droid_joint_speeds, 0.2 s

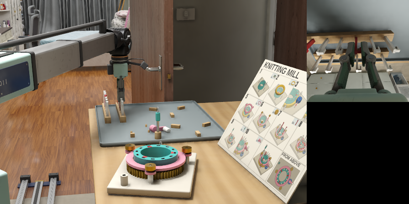R joints -22 92 229 229 0 -92 61, 902 337 80, 0 -1 -100, -63 -77 0, 12. Torso joints 666. Base. Camera -260 -863 479, 72 64 -24, 66 -75 -1

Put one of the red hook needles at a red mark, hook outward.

[0.00, 0.00, 0.000, 0.000, 0.00, 0.00, 0.00, 1.00, 0.000, 0.000, 0.000, 0.00]
